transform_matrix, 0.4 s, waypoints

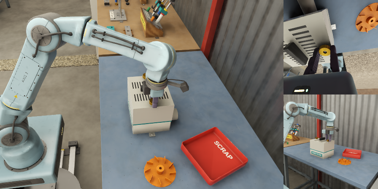R 581 -46 163, 0 1 -100, 1 -100 -1, 28. Base. Camera 437 -581 715, 13 72 -68, 99 -15 3
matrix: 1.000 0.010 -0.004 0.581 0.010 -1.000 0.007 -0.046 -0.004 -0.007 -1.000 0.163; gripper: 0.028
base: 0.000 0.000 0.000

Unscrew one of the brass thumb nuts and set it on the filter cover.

matrix: 0.667 0.745 -0.004 0.591 0.745 -0.667 0.004 -0.040 0.001 -0.006 -1.000 0.163; gripper: 0.000
